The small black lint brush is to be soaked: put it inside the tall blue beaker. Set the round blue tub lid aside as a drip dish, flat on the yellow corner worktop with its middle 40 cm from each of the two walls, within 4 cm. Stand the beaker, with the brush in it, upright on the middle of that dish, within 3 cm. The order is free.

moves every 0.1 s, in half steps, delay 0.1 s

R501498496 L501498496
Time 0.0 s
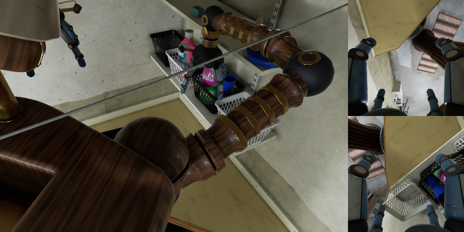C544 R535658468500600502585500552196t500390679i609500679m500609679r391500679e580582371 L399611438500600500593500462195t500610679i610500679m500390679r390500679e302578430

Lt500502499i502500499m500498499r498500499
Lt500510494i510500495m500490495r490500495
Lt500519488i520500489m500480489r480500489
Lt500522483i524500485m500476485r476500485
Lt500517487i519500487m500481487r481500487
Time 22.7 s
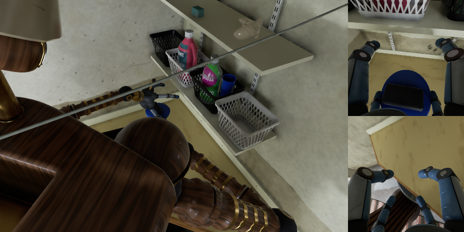C544 R483754433458581542571558460094t500443679i557500679m500557679r444500679e580688324 L486748541567556549573441466195t500609678i601500682m503382674r383503674e360696440

L488532529500496500500
L491520521500496500500
L495512514500496500500
L496506505
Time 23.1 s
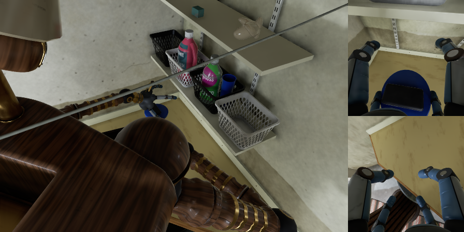C544 R483754433458581542571558460094t500443679i557500679m500557679r444500679e580688324 L484754548566555550574441468195t500609678i601500682m503382674r383503674e363695441

hold
hold
L498496496
hold
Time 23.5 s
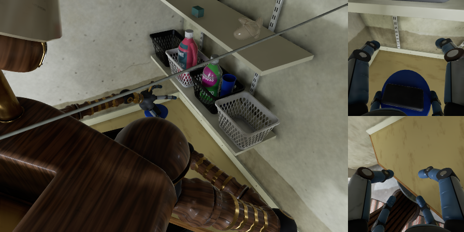C544 R483754433458581542571558460094t500443679i557500679m500557679r444500679e580688323 L484755549566555551574441469195t500609678i601500682m503382674r383503674e363695441

hold
L500498497
L502498497
hold
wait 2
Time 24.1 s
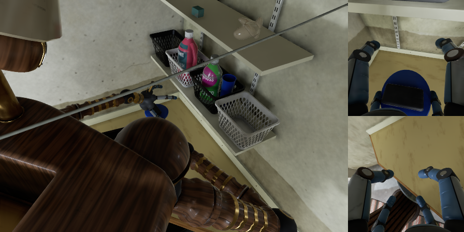C544 R483754433458581542571558460094t500443679i557500679m500557679r444500679e580688324 L485755549565555551574441469195t500609678i601500682m503382674r383503674e364695441

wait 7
R498502499 L498500496
R498510499e497514508 L498508496e507502510
R498520496e498526506 L498520496e506514509
R500530497e500532507 L498528496e507526508
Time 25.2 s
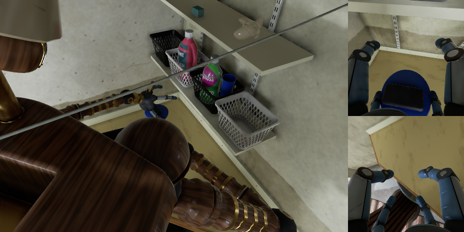C544 R483756433458581542571558460094t500443679i557500679m500557679r444500679e579691323 L484757549565555551574441469195t500609678i601500682m503382674r383503674e364697442

R498538499e501536508 L498536496e508532506
R497546498e498542509 L498544496e511536506
R500548497e498544506 L500548497e514536505
R500546497e498542506 L500544497e511536506
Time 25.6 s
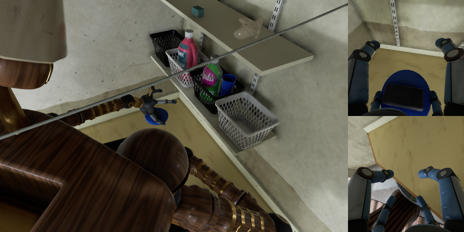C544 R483764433458581542571558460094t500443679i557500679m500557679r444500679e579697324 L484765549565556551574441469195t500609678i601500682m503382674r383503674e364704442

R498542496e500542507 L498538496e508536506
R498538496e500542507 L496536495e506536505
R500538497e500540507 L498538496e508534506
R498540499e500540510 L498540496e510534507
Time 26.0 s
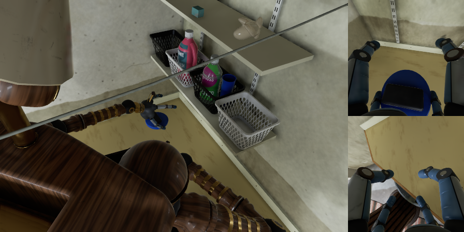C544 R483774433458581542571558460094t500443679i557500679m500557679r444500679e579707323 L484775549565555551574441469195t500609678i601500682m503382674r383503674e364713441

R498538499e500540510 L498536496e508534506
R500540497e500540507 L498536499e509534504
R498538496e500540507 L500536497e508534506
R497538498e500542507 L498538496e508536506
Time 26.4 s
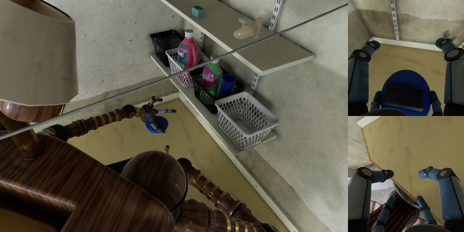C544 R483784433458581542571558460094t500443679i557500679m500557679r444500679e579718323 L485786549566555551574441469195t500609678i601500682m503382674r383503674e364724442

R498540499e498542509 L497538498e508536506
R500542497e500540507 L498540496e509536504
R500538497e500538507 L498536496e508534506
R500536497e500538507 L498536496e508532506
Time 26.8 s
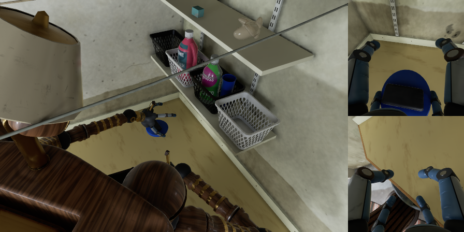C544 R483792433458581542571558460094t500443679i557500679m500557679r444500679e579725323 L484794549566555551574441469195t500609678i601500682m503382674r383503674e364731441

R498536499e498538509 L498536496e508532506
R497536498e498538509 L500536497e508534506
R497538498e501540508 L500536497e508534506
R500540497e500540507 L498536496e508536506
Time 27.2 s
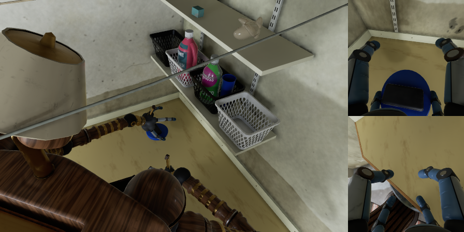C544 R483801433458581542571558460094t500443679i557500679m500557679r444500679e579734323 L484802549566555551574441469195t500609678i601500682m503382674r383503674e364740442

R500538497e500540507 L497536498e506536505
R500538497e500540507 L498536496e508536506
R498534499e501540508 L500532497e506534505
R498526499e503536510 L500524497e505534506
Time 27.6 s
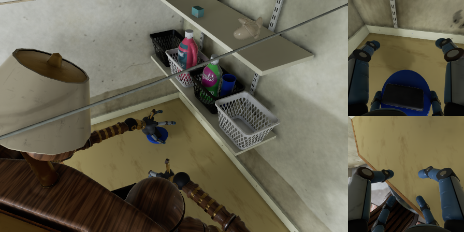C544 R483811433458581542571558460094t500443679i557500679m500557679r444500679e579745323 L484812548565556551574441469195t500609678i601500682m503382674r383503674e364751442

R498516499e501524508 L498514496e505520506
R498506499e500510507 L498506496e506504505
Re500502507
hold
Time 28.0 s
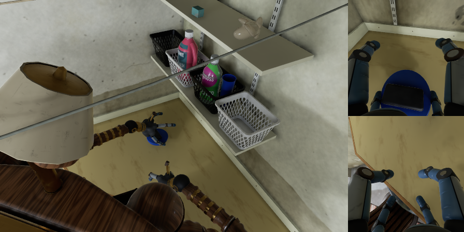C544 R483814433458581542571558460094t500443679i557500679m500557679r444500679e580748324 L484815549565555551574441469195t500609678i601500682m503382674r383503674e364754442

hold
hold
hold
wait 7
L500506497
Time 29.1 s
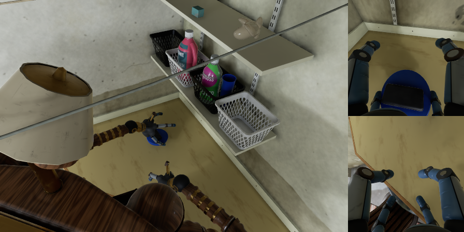C544 R483814433458581542571558460094t500443679i557500679m500557679r444500679e580748324 L484816549565555551574441469195t500609678i601500682m503382674r383503674e364755442

L498516499499500502500
L498526499
L498528499
L498526496502500501500
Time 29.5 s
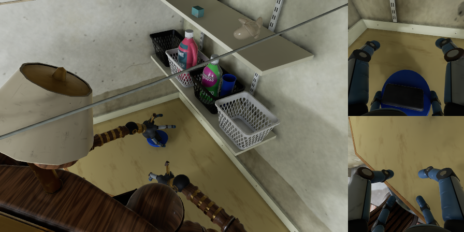C544 R483814433458581542571558460094t500443679i557500679m500557679r444500679e580748324 L485821549565556551575441469195t500609678i601500682m503382674r383503674e366755442

L497522498
L500518497
L497516498
L498514496
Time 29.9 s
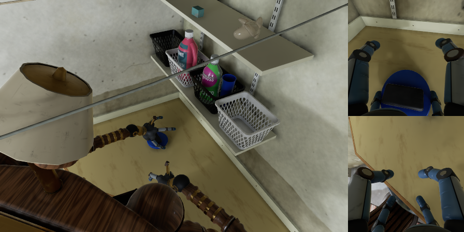C544 R483814433458581542571558460094t500443679i557500679m500557679r444500679e580748324 L485826549565556551575442468195t500609678i601500682m503382674r383503674e368755442

L498512496
L498506496t500503499i505500498m497503501r503497501
Lt500508496i514500494m497499500r499497500
Lt500511494i519500491m497497499r496497498
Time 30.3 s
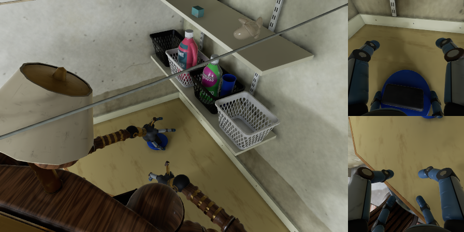C544 R483814433458581542571558460094t500443679i557500679m500557679r444500679e580748324 L484828549565556551575442469195t500610678i603500681m503382673r383503674e369755442

hold
Lr497498499
Li503500498r498498499
Lt500501500m498500499
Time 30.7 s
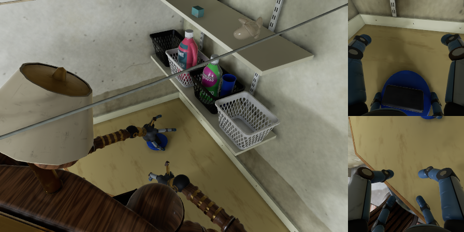C544 R483814433458581542571558460094t500443679i557500679m500557679r444500679e580748324 L484828549565556551575442469195t500620672i620500673m501379672r380501672e369755442

Lt500501500i502500499m498499499r498497499
L499496494t500507496i507500495m498493495r491497494
L499492494t500508494i508500494m498490492r488497491
L498490496t500506495m499490492r488498491
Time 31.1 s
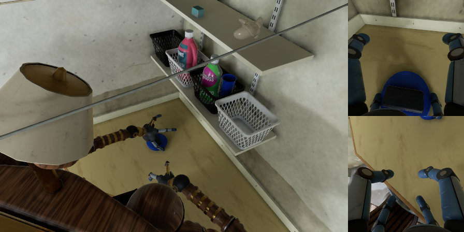C544 R483814433458581542571558460094t500443679i557500679m500557679r444500679e580748324 L484827549565556551575442469195t500625670i624500670m499375670r376500670e369755442

L498490496m501496497r491499493
Lm501500500r499501499
Lm501500501r501502501
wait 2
R493506512498506499500 L496480495
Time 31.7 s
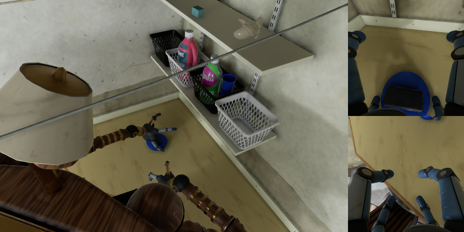C544 R483814433458581542571558460094t500443679i557500679m500557679r444500679e580748324 L484826549565556551575442469195t500629666i629500666m500370666r370500666e368755441

R490514530497512500500 L492460494
R485522546498518503500 L486446492
R483526562496524505500 L478440489499500502500
R484526571494528505500 L450446490494502505500
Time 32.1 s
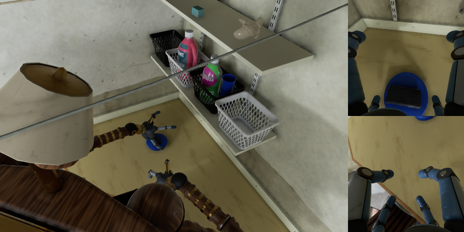C544 R482817439460581544567558453094t500443679i557500679m500557679r443500679e575754327 L483819548565556551575442469195t500629666i629500666m500371666r371500666e364756441

R487524573494528505500 L422458491490504510500
R489520574495528506500e440548542 L404468494489504512500
R492516577495528506500e439544544 L397474497489504512500
R497514583494528508500 L393476502489504512500
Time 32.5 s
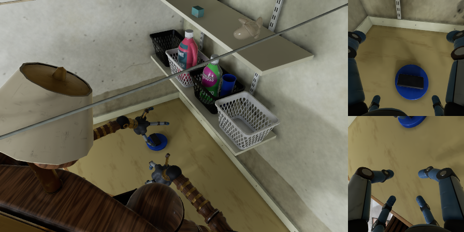C544 R479823456465582546552558437094t500443679i557500679m500557679r443500679e563765337 L467810546561563547579445471195t500629666i629500666m500371666r371500666e349752440

R498512592494530511500 L394478504489502512500
R499510597494532511500 L394480507489500512500
R500506598493534512500 L394482507489500512500
R502502600493534515500 L394482510489500512500
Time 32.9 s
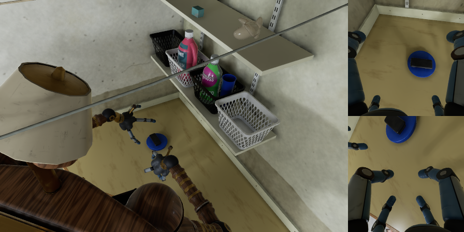C544 R479826479470582548529556423094t500443679i557500679m500557679r443500679e548771355 L441805548555572542583451475195t500629666i629500666m500371666r371500666e331744440

R504498601493532515500 L394484510490498510500
R503492598493532515500 L399486511493496510500
R503488598493532515500 L409488511493496510500
R503484598495530516500 L431488508492498507500
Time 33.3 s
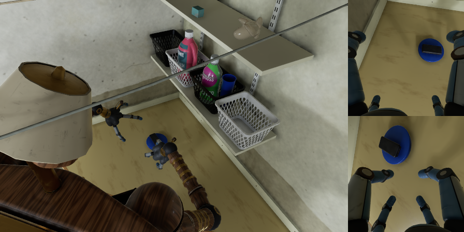C544 R479826502472583549503551414094t500443679i557500679m500557679r443500679e540766374 L418803550549578538587455480195t500629666i629500666m500371666r371500666e321738438

R502480597494530518500 L456492504495498504500
R501478591492528517500 L479496501498498503500
R500476583493526515500
R500480560496520512500
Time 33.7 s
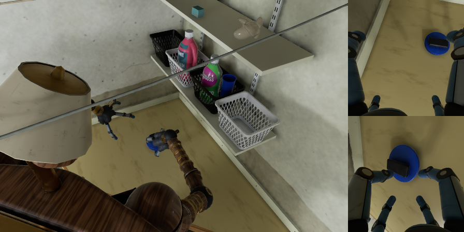C544 R479824521472583549480545413094t500443679i557500679m500557679r443500679e534759388 L409802552547581536588457482195t500629666i629500666m500371666r371500666e319736438

R499484537500512507500
R501488516500506503500
R502492504
hold
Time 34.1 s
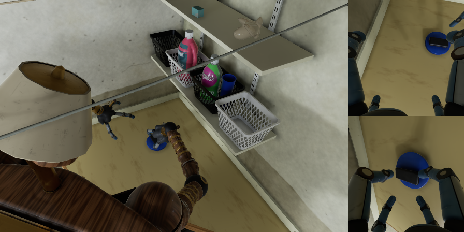C544 R478821531471582549469540414094t500443679i557500679m500557679r443500679e530754396 L409802552546581536589457482195t500629666i629500666m500371666r371500666e319736438

hold
hold
R501498496
L504496498
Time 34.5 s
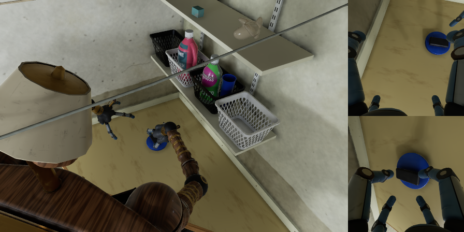C544 R479821531472582549469540414094t500443679i557500679m500557679r443500679e529754396 L409802552546581536589457482195t500629666i629500666m500371666r371500666e319736438

L505496496
hold
hold
hold
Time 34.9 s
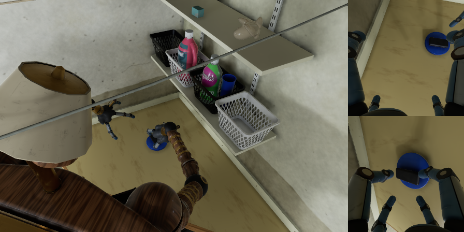C544 R479821531472582549469541414094t500443679i557500679m500557679r443500679e530754396 L409802552546581536589457482195t500629666i629500666m500371666r371500666e319736438

R496508505
R490520513502502501500
R485528516 L501498498
R485532516
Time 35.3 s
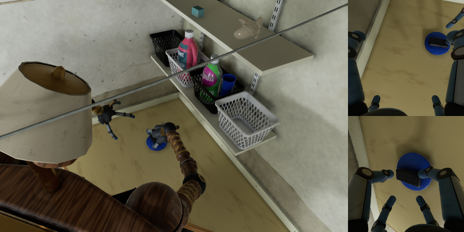C544 R477825534471582550468540414094t500443679i557500679m500557679r443500679e526753399 L409802552546581536589457482195t500629666i629500666m500371666r371500666e319736438

R487526513
R491518508
R496514505
R498514503
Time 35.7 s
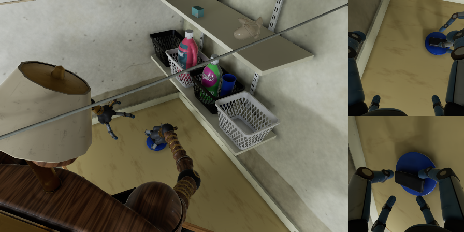C544 R474830537471582550468540414094t500443679i557500679m500557679r443500679e522752402 L409802552546581536589457482195t500629666i629500666m500371666r371500666e319736438

R499512502500502500500
R497510500
hold
hold
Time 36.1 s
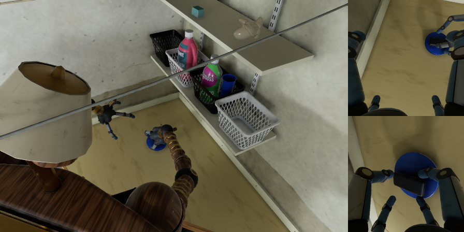C544 R474833538472582550467540415094t500443679i556500679m500556679r443500679e519751403 L409802552546581536589457482195t500629666i629500666m500371666r371500666e319736438

R501500496
Rt500503500i498500500m500498500r503500500
Rt500508500i492500500m500492500r508500500
Rt500512500i489500500m500489500r512500500
Rt500512500i489500500m500489500r512500500
Rt500501500i497500500m500497500r503500500
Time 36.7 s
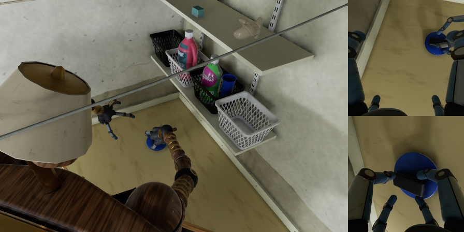C544 R474834538472582550467540415075t500453679i548500679m500548679r452500679e518751403 L409802552546581536589457482195t500629666i629500666m500371666r371500666e319736438

Rt500501499i496501499m501496499r503500499
Rt500503498i492501497m501492497r506500497
Rt500507497i490501496m501490496r509500496
Rt500505498
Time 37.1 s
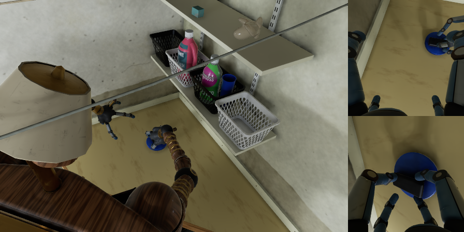C544 R474833538472582550467541415070t500456678i545499678m499545678r457500678e518751403 L409802552546581536589457482195t500629666i629500666m500371666r371500666e319736438

Rr503500499
Ri493503498
hold
hold
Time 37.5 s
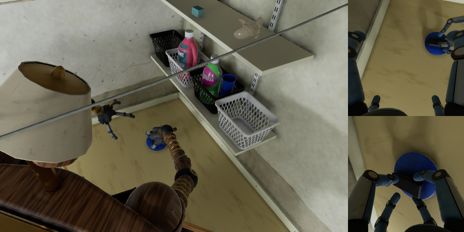C544 R474834538472582550467540415062t500461676i543497677m497543677r464500675e518751403 L409802552546581536589457482195t500629666i629500666m500371666r371500666e319736438

hold
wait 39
R502496497
R504496495
hold
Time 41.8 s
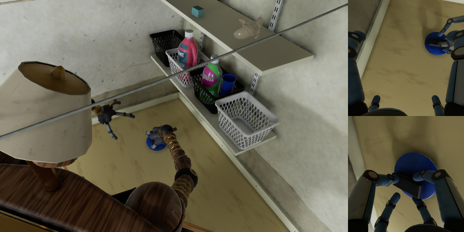C544 R474833538472582550467541415062t500461676i542496677m497543677r464500675e518751403 L409802552546581536589457482195t500629666i629500666m500371666r371500666e319736438

hold
hold
R502480494
R504460491
R506446489
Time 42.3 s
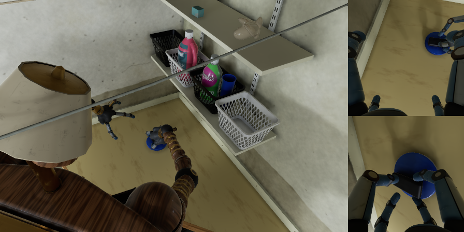C544 R474832538472582550467540415062t500461676i542496677m497543677r464500675e519751403 L409802552546581536589457482195t500629666i629500666m500371666r371500666e319736438

R506442489
R504448491
R503462490
R500480493
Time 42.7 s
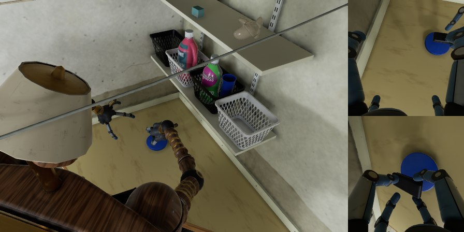C544 R475819536472582550467541415062t500461676i542496677m497543677r464500675e526751401 L409802552546581536589457482195t500629666i629500666m500371666r371500666e319736438

hold
hold
hold
hold
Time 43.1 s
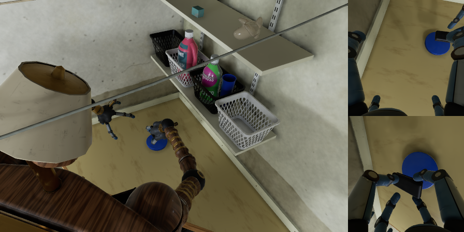C544 R475818536472582550467540415062t500461676i542496677m497543677r464500675e526750401 L409802552546581536589457482195t500629666i629500666m500371666r371500666e319736438

hold
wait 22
R508482489502496494500
R516464479506490489500
R524442468507484485500
